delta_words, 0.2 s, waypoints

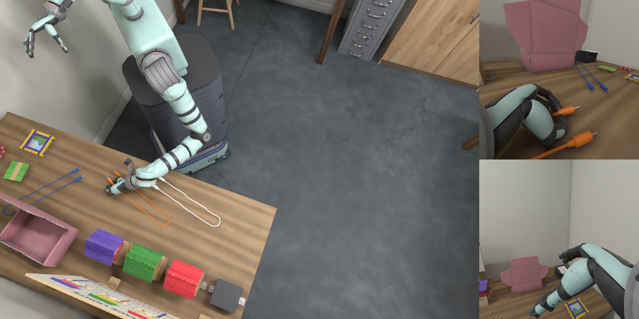R -614 768 695, 17 63 -76, -88 -26 -41, 81, tips 13 -10 103, 18 89 104, 3 90 105. L -528 1203 395, -60 64 47, 61 0 79, 0, tips 13 -31 90, 17 -49 91, 5 -37 56. Base. Camera 1210, 0 92 38, 100 0 0

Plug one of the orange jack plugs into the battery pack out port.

R near 1 tipaway 0 L up 28 tipaway 0 open 1t502493496i499506497m500499497 B500500500
